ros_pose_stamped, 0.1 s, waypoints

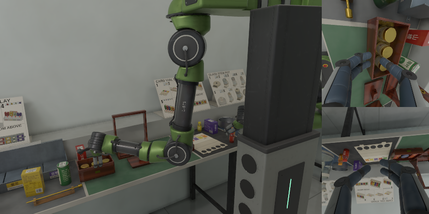R 328 -200 166, 70 4 -71, -6 100 0, 20, tips 0 -19 146, 12 18 147, -12 18 147. L 481 521 103, 42 1 -91, 91 1 42, 19, tips 0 19 145, 12 -17 147, -12 -18 146. Base. Camera -577 626 664, 88 -39 -27, -42 -91 -4
right_pose: {position: {x: 0.3278, y: -0.2003, z: 0.1664}, orientation: {x: -0.029, y: 0.924, z: 0.011, w: 0.381}}
right_gripper: {position: 0.0201}
right_thumb: {thumb_x: 0.0000, thumb_y: -0.0192, thumb_z: 0.1455}
right_index: {index_x: 0.0115, index_y: 0.0181, index_z: 0.1467}
right_middle: {middle_x: -0.0115, middle_y: 0.0181, middle_z: 0.1467}
left_pose: {position: {x: 0.4807, y: 0.5212, z: 0.1032}, orientation: {x: 0.686, y: 0.695, z: 0.155, w: 0.151}}
left_gripper: {position: 0.0190}
left_thumb: {thumb_x: 0.0000, thumb_y: 0.0188, thumb_z: 0.1451}
left_index: {index_x: 0.0115, index_y: -0.0172, index_z: 0.1466}
left_middle: {middle_x: -0.0115, middle_y: -0.0175, middle_z: 0.1465}
base: {forward: 0.0000, left: 0.0000, turn_left: 0.000}

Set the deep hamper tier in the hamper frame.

right_pose: {position: {x: 0.3276, y: -0.2004, z: 0.1665}, orientation: {x: -0.024, y: 0.924, z: 0.015, w: 0.383}}
right_gripper: {position: 0.0203}
right_thumb: {thumb_x: 0.0000, thumb_y: -0.0193, thumb_z: 0.1450}
right_index: {index_x: 0.0115, index_y: 0.0180, index_z: 0.1468}
right_middle: {middle_x: -0.0115, middle_y: 0.0189, middle_z: 0.1467}
left_pose: {position: {x: 0.4850, y: 0.5209, z: 0.0801}, orientation: {x: 0.688, y: 0.693, z: 0.151, w: 0.152}}
left_gripper: {position: 0.0194}
left_thumb: {thumb_x: 0.0000, thumb_y: 0.0191, thumb_z: 0.1452}
left_index: {index_x: 0.0115, index_y: -0.0169, index_z: 0.1462}
left_middle: {middle_x: -0.0115, middle_y: -0.0174, middle_z: 0.1460}
base: {forward: 0.0000, left: -0.0003, turn_left: 0.000}
